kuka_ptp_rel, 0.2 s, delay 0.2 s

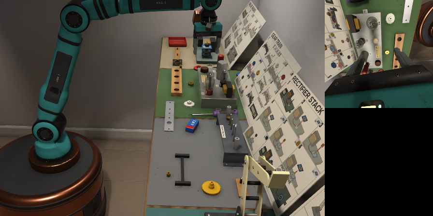R joints 23 15 71 0 94 -100, 750 -287 1058, 0 0 -100, -98 22 0, 85. Camera 67 -1564 1626, 30 80 -51, 94 -35 1

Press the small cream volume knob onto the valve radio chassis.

PTP_REL {A1 0.01, A2 -0.81, A3 0.60, A4 0.00, A5 0.24, A6 -0.01}
GRIP(89.8)
